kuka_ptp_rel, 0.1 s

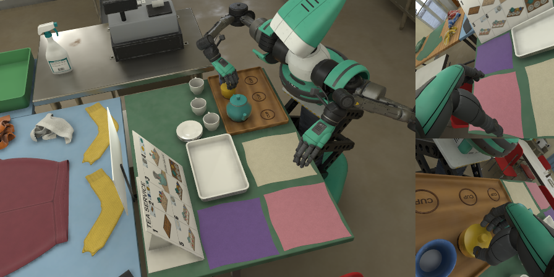R joints 123 105 -101 135 127 -88 -75, 287 -275 79, -1 1 -100, -31 95 1, 41, tips 15 19 124, 22 74 125, 4 74 125, -12 74 121, -27 74 109. L joints 98 103 -50 136 94 -81 35, 399 332 213, 0 1 -100, -100 0 0, 96, tips 15 12 123, 21 -106 124, 4 -106 125, -13 -107 122, -28 -104 102. Torso joints 146. Base. Camera 1144 910 1282, -35 -58 -73, -81 58 -7

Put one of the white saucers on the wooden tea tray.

R: GRIP(40.3)
